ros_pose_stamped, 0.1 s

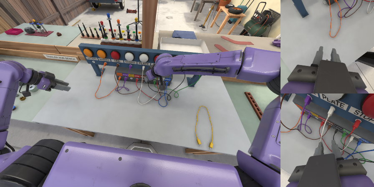R 541 5 177, 40 30 -87, 60 -80 0, 30. L 410 489 183, 35 -36 -87, -71 -71 0, 29. Base. Head 7 56. Camera 121 9 624, 55 7 -83, 12 -99 0
right_pose: {position: {x: 0.5415, y: 0.0054, z: 0.1775}, orientation: {x: -0.916, y: -0.308, z: -0.246, w: 0.080}}
right_gripper: {position: 0.0295}
left_pose: {position: {x: 0.4096, y: 0.4891, z: 0.1832}, orientation: {x: 0.893, y: -0.369, z: 0.239, w: 0.100}}
left_gripper: {position: 0.0293}
base: {forward: 0.0000, left: 0.0000, turn_left: 0.000}
head: {pan: 0.123, tilt: 0.979}

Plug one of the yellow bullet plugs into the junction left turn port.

right_pose: {position: {x: 0.5078, y: -0.0240, z: 0.1763}, orientation: {x: -0.873, y: -0.413, z: -0.235, w: 0.109}}
left_pose: {position: {x: 0.4094, y: 0.4892, z: 0.1832}, orientation: {x: 0.893, y: -0.369, z: 0.239, w: 0.100}}
base: {forward: 0.0001, left: 0.0000, turn_left: 0.000}
